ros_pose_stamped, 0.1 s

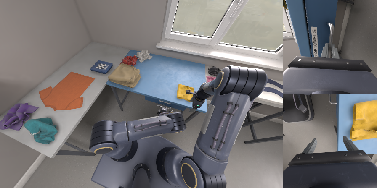R 495 -252 871, 0 1 -100, 100 0 0, 90. L 515 -57 691, 91 0 -41, -41 0 -91, 10. Base. Camera 41 21 1555, 53 18 -83, 32 -95 0
right_pose: {position: {x: 0.4953, y: -0.2516, z: 0.8714}, orientation: {x: -0.708, y: -0.706, z: -0.001, w: 0.003}}
right_gripper: {position: 0.0901}
left_pose: {position: {x: 0.5153, y: -0.0567, z: 0.6906}, orientation: {x: -0.593, y: 0.593, z: -0.384, w: 0.386}}
left_gripper: {position: 0.0098}
base: {forward: 0.0000, left: 0.0000, turn_left: 0.000}

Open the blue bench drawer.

right_pose: {position: {x: 0.4951, y: -0.2518, z: 0.8714}, orientation: {x: -0.708, y: -0.706, z: -0.001, w: 0.002}}
left_pose: {position: {x: 0.5034, y: -0.0573, z: 0.6907}, orientation: {x: -0.593, y: 0.593, z: -0.385, w: 0.385}}
left_gripper: {position: 0.0002}
base: {forward: 0.0000, left: -0.0001, turn_left: 0.000}
